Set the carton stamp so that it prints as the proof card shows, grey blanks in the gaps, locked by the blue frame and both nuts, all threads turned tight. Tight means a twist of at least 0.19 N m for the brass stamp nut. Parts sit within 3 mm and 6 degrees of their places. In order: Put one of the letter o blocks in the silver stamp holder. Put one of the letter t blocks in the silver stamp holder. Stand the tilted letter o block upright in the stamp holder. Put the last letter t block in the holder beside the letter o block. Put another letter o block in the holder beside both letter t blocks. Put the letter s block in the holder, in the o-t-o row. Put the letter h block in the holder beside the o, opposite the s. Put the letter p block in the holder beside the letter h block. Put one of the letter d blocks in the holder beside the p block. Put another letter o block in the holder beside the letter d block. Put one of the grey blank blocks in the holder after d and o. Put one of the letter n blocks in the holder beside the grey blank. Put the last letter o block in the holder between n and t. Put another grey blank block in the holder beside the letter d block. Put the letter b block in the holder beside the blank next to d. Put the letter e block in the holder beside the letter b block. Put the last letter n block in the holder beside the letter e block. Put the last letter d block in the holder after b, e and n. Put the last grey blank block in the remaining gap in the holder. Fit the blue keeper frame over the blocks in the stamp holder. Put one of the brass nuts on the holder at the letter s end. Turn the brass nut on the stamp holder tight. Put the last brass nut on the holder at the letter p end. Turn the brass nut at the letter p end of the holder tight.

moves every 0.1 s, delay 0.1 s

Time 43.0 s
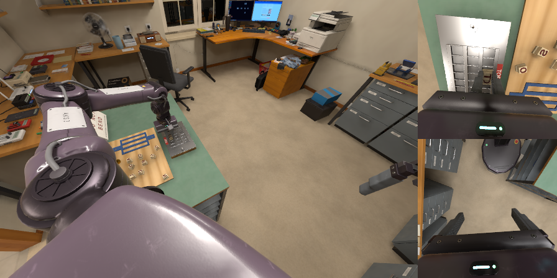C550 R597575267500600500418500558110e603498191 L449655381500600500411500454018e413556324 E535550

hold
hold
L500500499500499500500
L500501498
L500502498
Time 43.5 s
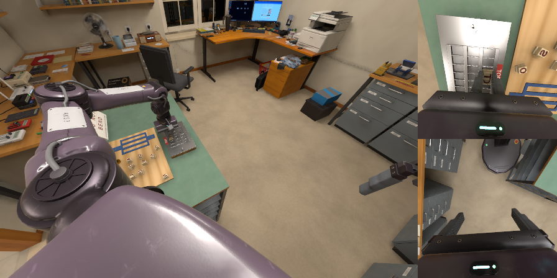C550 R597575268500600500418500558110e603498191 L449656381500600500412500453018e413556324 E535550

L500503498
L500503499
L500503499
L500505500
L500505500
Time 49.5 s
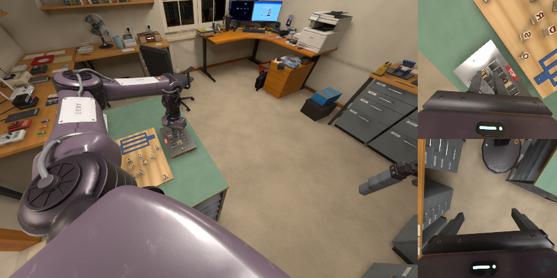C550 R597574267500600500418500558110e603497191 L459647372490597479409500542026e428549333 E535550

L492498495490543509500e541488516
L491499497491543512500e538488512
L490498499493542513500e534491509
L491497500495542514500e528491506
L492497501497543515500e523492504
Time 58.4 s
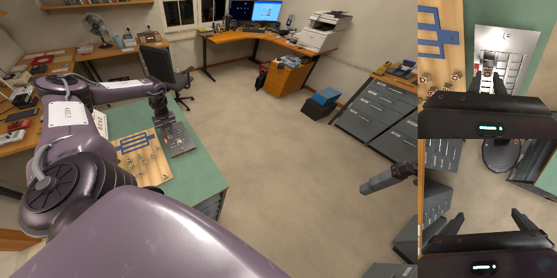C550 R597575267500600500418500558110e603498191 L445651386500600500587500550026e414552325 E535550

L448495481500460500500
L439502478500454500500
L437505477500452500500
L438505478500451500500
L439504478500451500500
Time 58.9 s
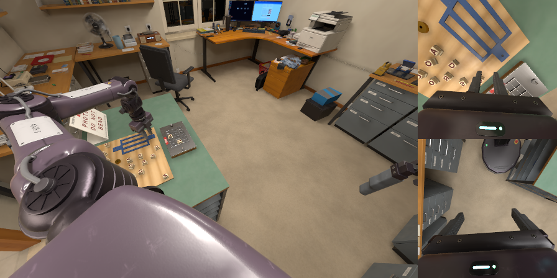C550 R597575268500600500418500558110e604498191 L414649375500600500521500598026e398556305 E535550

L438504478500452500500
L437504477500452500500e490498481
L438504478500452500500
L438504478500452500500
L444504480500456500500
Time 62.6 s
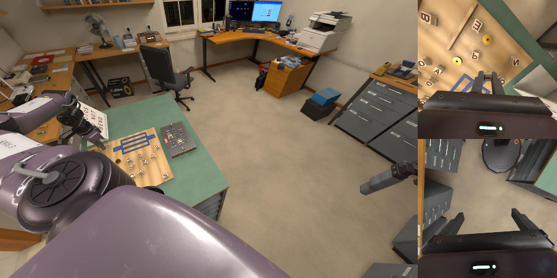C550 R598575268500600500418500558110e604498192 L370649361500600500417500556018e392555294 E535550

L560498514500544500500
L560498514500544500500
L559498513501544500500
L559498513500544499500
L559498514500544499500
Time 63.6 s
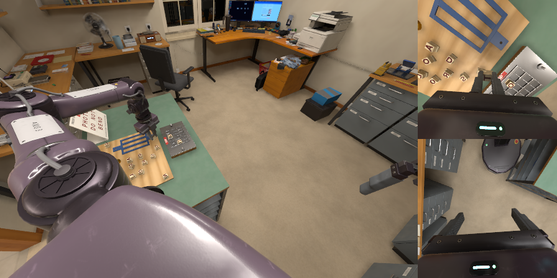C550 R597575268500600500418500558110e603498191 L435649376500600500565500576018e405555316 E535550

Re501500502 L538500508500529500500e522499523
L524504504500518500500
L512507503501508500500
L503507499500503500500
hold
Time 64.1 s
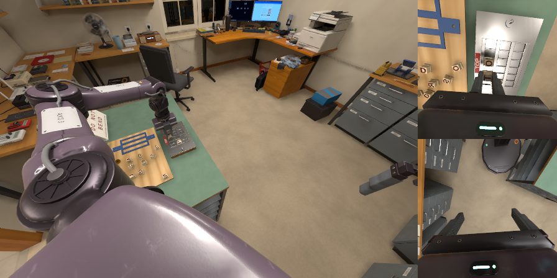C550 R597575267500600500418500558110e603498191 L450651380500600500589500546018e411555323 E535550

hold
hold
hold
L501502499
L501506500
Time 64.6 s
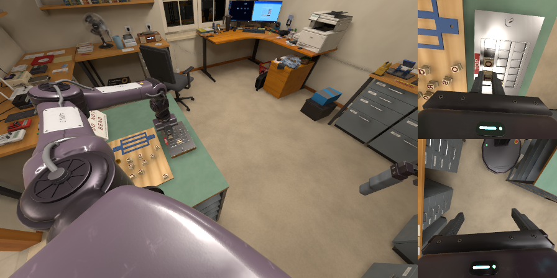C550 R597575268500600500418500558110e603498191 L450652380500600500589500546018e412555323 E535550

L500508500501501500500
L500508499
L500507498500500500500
L500505498
L500503498
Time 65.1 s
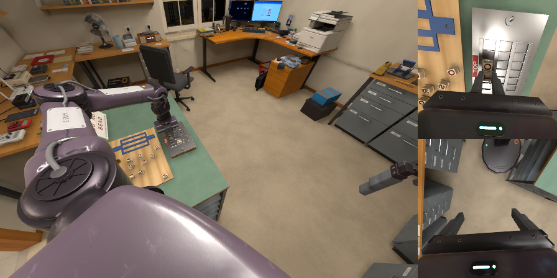C550 R597575268500600500418500558110e603498191 L450656381500600500589500546018e413556324 E535550

L500502499
hold
hold
L500501498
L500503498500500500510
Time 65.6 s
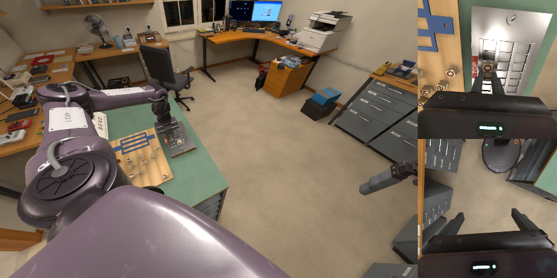C550 R597575268500600500418500558110e603498191 L450657381500600500589500546018e413556324 E535550

L500504498500500500508
hold
hold
hold
hold
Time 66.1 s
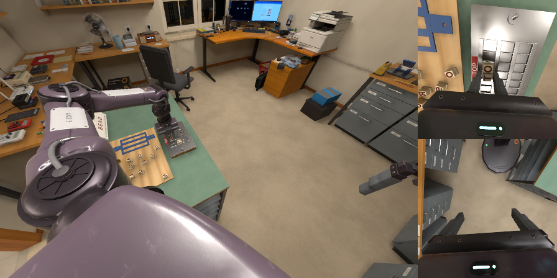C550 R597575268500600500418500558110e603498191 L450659380500600500589500546026e414557324 E535550

L501496499
L501486499
L499476498
L492474493500496500500
L484478488500492500500
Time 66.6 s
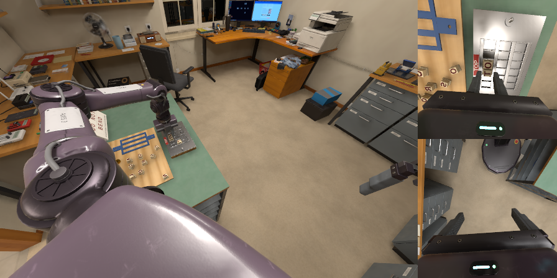C550 R597575267500600500418500558110e603498191 L449652380500600500589500546026e412556323 E535550

L472493480500486500500
L464507475500482500500
L465513476500483500500
L474512481500486500500
L486512489500492500500
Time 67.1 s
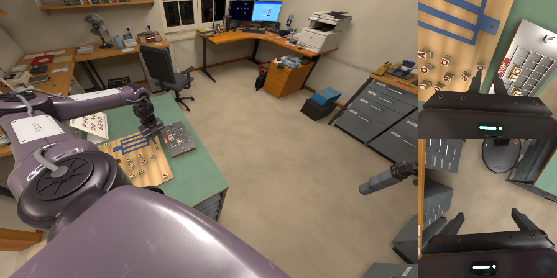C550 R597575268500600500418500558110e604498191 L434652370500600500573500569026e401555311 E535550

L494511495500497500500
L499506498
L500501498
L500499498
hold
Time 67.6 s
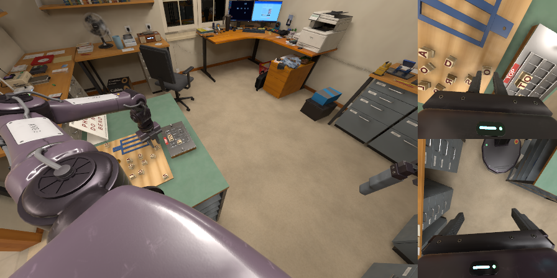C550 R597575268500600500418500558110e603498191 L431656368500600500569500572026e399554309 E535550

L500500499
L500506499500499500500
L500513498500497500500
L501514498
L500512498
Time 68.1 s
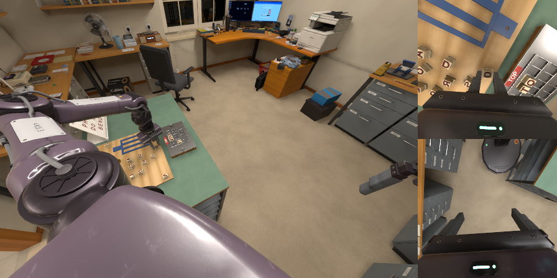C550 R597575268500600500418500558110e603498191 L431661368500600500567500574026e401555310 E535550

L500506499
L500501499
hold
L500499498500500500487
hold
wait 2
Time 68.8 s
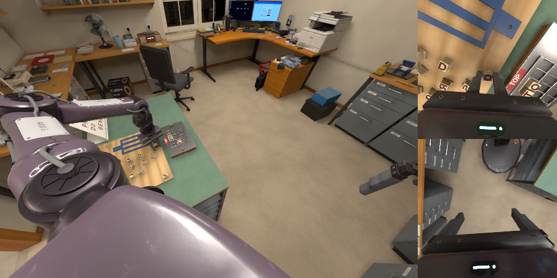C550 R597575268500600500418500558110e603498191 L431663368500600500567500574026e401555311 E535550

hold
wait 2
L500499499501500500492
hold
hold
L500488499
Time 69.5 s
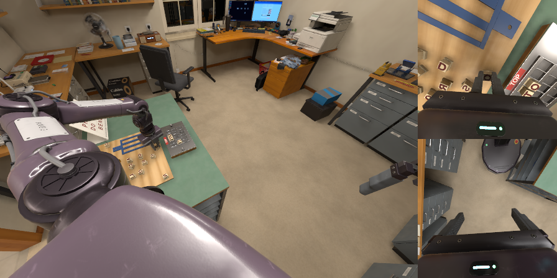C550 R597575268500600500418500558110e603498191 L431663368500600500567499574018e401555311 E535550

L501477499
L504470500500502500500
L511470502500505500500
L527478507499512501500
L541488513499519501500
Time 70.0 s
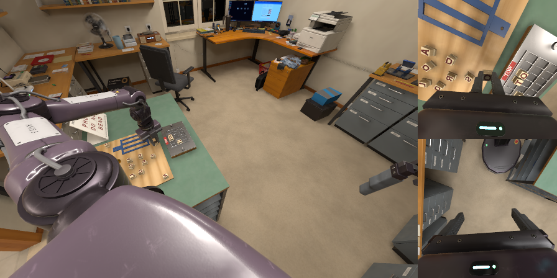C550 R597575268500600500418500558110e604498192 L434651369500600501571499570018e401554311 E535550

L543495514500520500500
L536499512501517500500
L522503506501511500500
L510506501500505500500
L503505499
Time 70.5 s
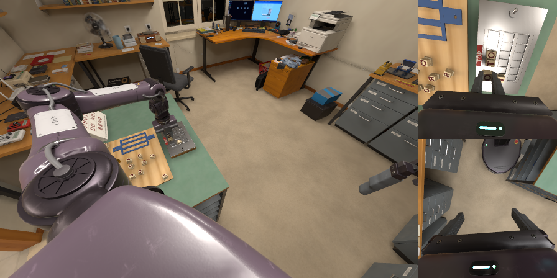C551 R597575267500600500418500558110e603498191 L451650375500600500589500547018e409556320 E535550

hold
hold
hold
hold
hold
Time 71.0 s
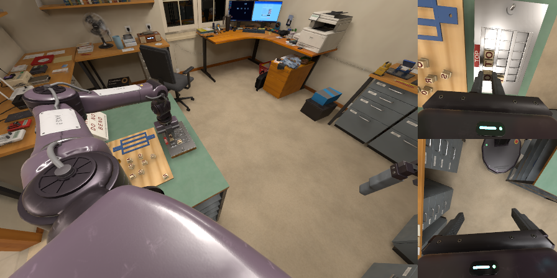C550 R597575268500600500418500558110e603498191 L452651376500600500589500546018e410556321 E535550

hold
hold
hold
L500503499500501500500e502498503
L500508499e504498504
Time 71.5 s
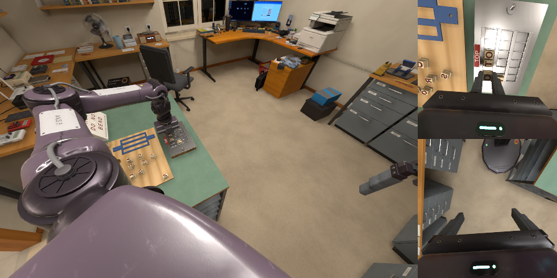C550 R597575268500600500418500558110e603498191 L452652376500600500589500546018e410556321 E535550

L501509499
L500508498
L500507498
L500505499
L500503499
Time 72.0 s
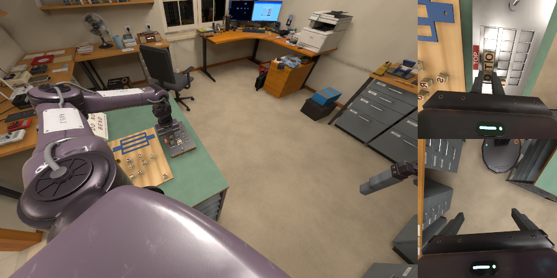C550 R597575268500600500418500558110e603498191 L452657376500600500589500545018e411556322 E535550

hold
L501500498
hold
hold
hold
L500501499
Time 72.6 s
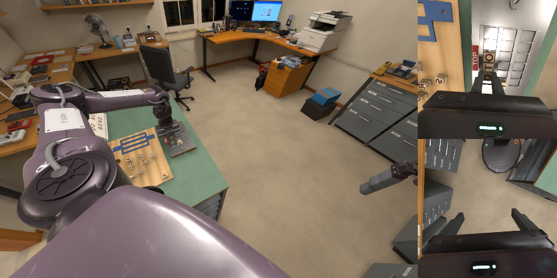C550 R597575268500600500418500558110e603498191 L452657375500600500589500545018e411556322 E535550

L500502499501500500510
L500501498501500500508
hold
L500499499
hold
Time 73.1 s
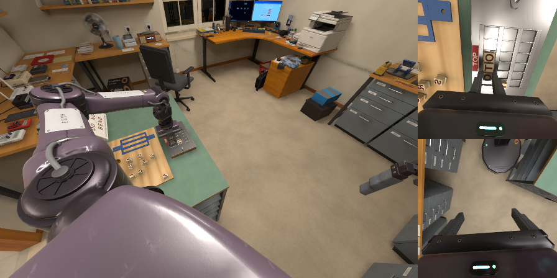C550 R597575268500600500418500558110e603498191 L452658375500600500589500545026e411556322 E535550

hold
L500496499
L500485498
L498474497500501500500
L489474488500504500500
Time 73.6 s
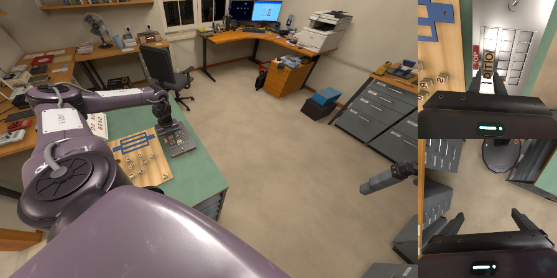C550 R597575267500600500418500558110e603498191 L452654375500600501589500545026e410556321 E535550

L478482478500508500500
L465496466500513500500
L458506460500516500500
L461511462500515500500
L469511470500512500500e484498471
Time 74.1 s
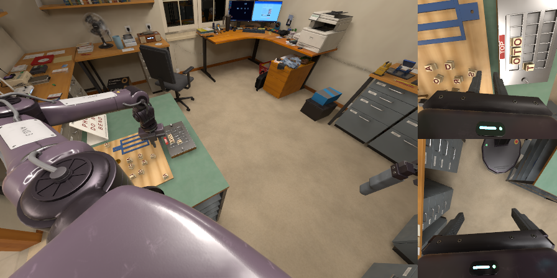C550 R597575268500600500418500558110e604498192 L434651359500600501597500523026e395554302 E535550

L481512481499508500500e492500485
L492512491e498501497
L498508497500501500500e500500501
Le500500502
hold
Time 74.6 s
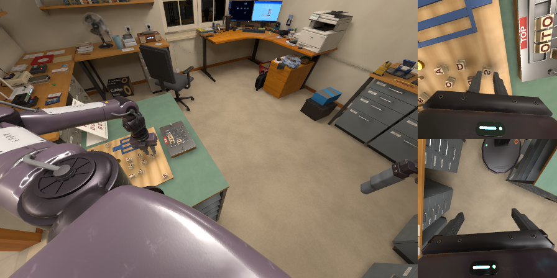C550 R597574268500600500418500558110e603498191 L428656354500600500599500515026e393553297 E535550

hold
L500506497500499500500
L501513497500498500500
L500514498
L500511499
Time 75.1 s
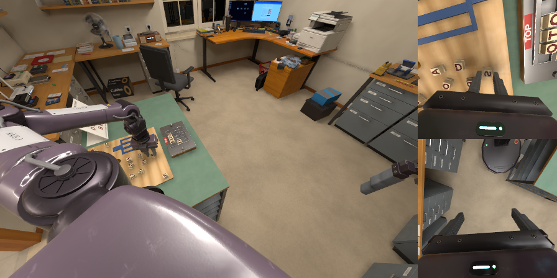C550 R597574268500600500418500558110e603498192 L428660353500600500598500517026e394553300 E535550

L501506499
hold
hold
L500499499501500500487
L500499499
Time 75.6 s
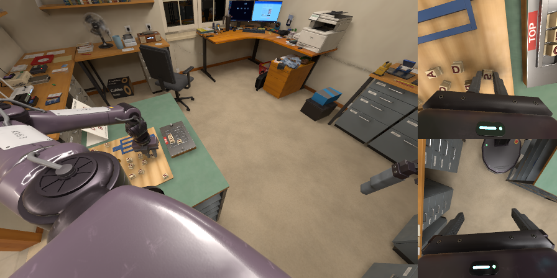C550 R597574268500600500418500558110e603498192 L429662353500600500599500517026e394553300 E535550

hold
hold
hold
hold
L500488499500500500492
L500476499500499500500
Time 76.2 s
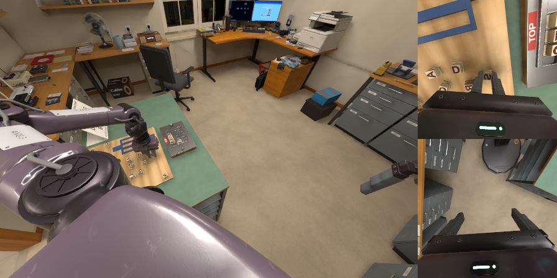C550 R597574268500600500418500558110e603498192 L428662353500600500599500517018e394553300 E535550

L502470499500494500500
L504470500500486500500e498503495
L508480504499472500500e502504503
L511492506499459500500e506503511
L514498508500452500500e507503514
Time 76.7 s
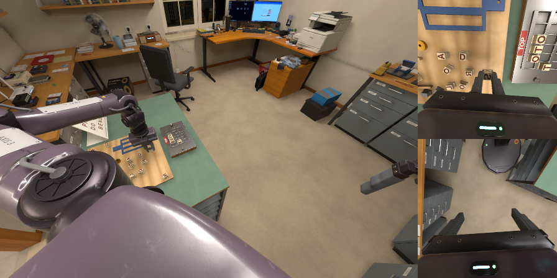C550 R597574268500600500418500558110e603498192 L432649356500600500583500555018e393554298 E535550

L514499508500450500500
L513498507500450500500
L513498507500450500500
L513498507500450500500
L514498507500450500500
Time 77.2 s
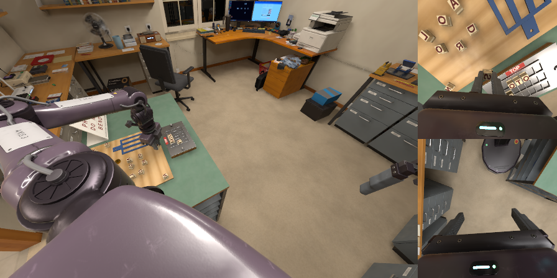C550 R597575268500600500418500558110e603498192 L438649360500600500513500599018e396554304 E535550

L514498507500449500500
L513498508500449499500
L513498508500450499500
L513498507500450500500
L513498507500450500500
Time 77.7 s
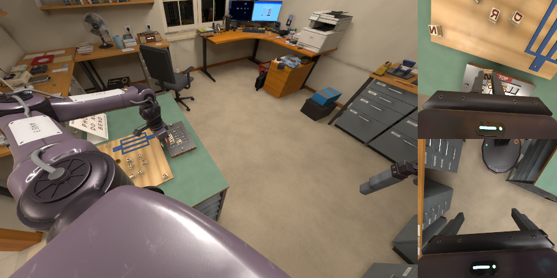C550 R597575268500600500418500558110e603498191 L446648365500600500421500561018e401554312 E535550

L514498507500450500500
L513498507500450500500
L513498507500451500500
L511499506500457500500e509498511
L509501504500466500500e508498510
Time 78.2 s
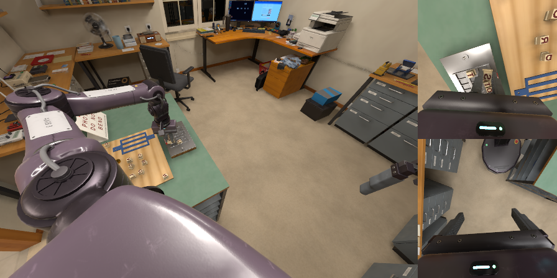C550 R597575268500600500418500558110e603498191 L452648369500600500402500482018e405555317 E535550

L506504502501478500500e506500507
L503508501501488500500e504501505
L501505500e503500505
hold
hold
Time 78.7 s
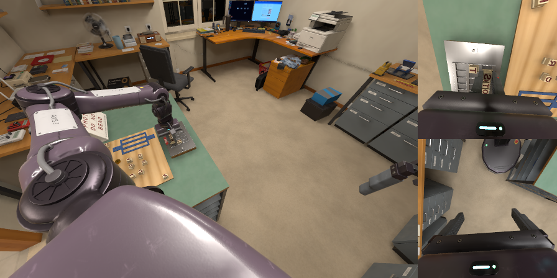C550 R597575268500600500418500558110e603498191 L455651371500600500411500454018e408555319 E535550

L500499498500500500500
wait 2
L500503499
L501507499500499500500
L501509499
L501508499
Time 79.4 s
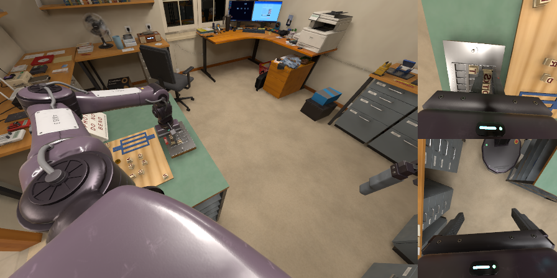C550 R597575268500600500418500558110e603498191 L455653371500600500411500454018e409555320 E535550

L500506499
L499505498
L500503498
L500502499
hold
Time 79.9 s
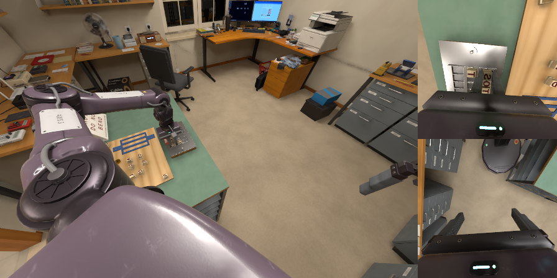C550 R597575268500600500418500558110e603498191 L455657371500600500411500454018e410555321 E535550

hold
hold
L501500498
L500502498500500500510
L500502498500500500508
hold
